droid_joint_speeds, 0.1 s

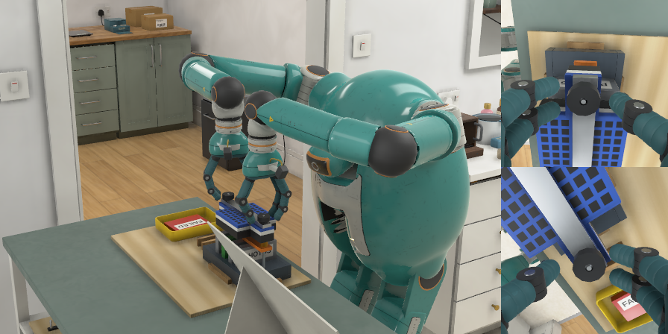R joints 105 44 -74 103 102 -91 111, 409 -34 174, 0 0 -100, 87 -49 0, 41, tips 0 -29 145, 12 28 147, -12 29 147. L joints 95 56 -65 109 100 -96 -106, 415 120 173, -1 0 -100, 100 -2 -1, 41, tips 0 30 146, 12 -29 147, -12 -28 147. Torso joints 477. Base. Camera 1219 1401 797, -49 -81 -32, -86 52 0

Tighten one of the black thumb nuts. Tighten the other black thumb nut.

[-0.12, -0.03, 0.16, 0.00, -0.08, -0.15, -2.06, 0.74, 0.000, 0.000, 0.000, 0.000, 0.000, 0.000, 0.000, 0.000, 0.000, 0.07, 0.03, -0.09, 0.00, 0.05, 0.04, 2.06, 0.75, 0.000, 0.000, 0.000, 0.000, 0.000, 0.000, 0.000, 0.000, 0.000, 0.000, 0.000, 0.000, 0.00]
